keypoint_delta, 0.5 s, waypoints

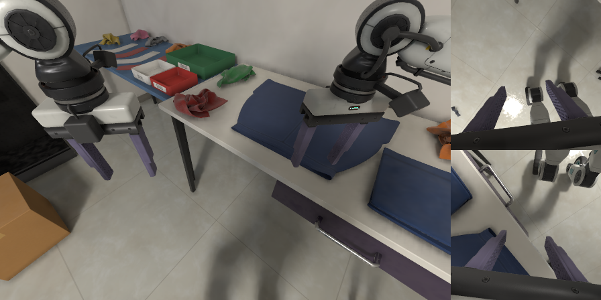R 206 315 276, 0 100 -1, -100 0 -10, 79. L -202 304 233, 0 100 0, 100 0 10, 81. Base. Head -6 46. Camera 1287, 0 72 70, 100 0 0

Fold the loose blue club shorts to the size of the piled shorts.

R500500500500500500500500499 L500500500500500500500500500 B545505616
